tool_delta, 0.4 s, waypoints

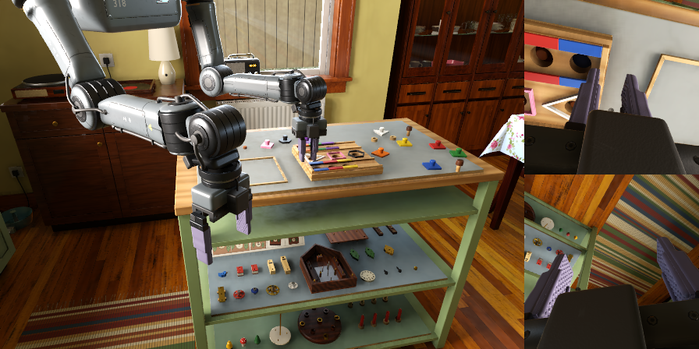R -71 396 517, 0 100 0, -60 0 -80, 94. L 137 455 1012, 0 100 0, -98 0 -19, 26. Base. Camera 542, 0 45 89, 100 1 0

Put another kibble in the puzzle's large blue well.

R500500500500500500500 L508644500500500500500 B500500500
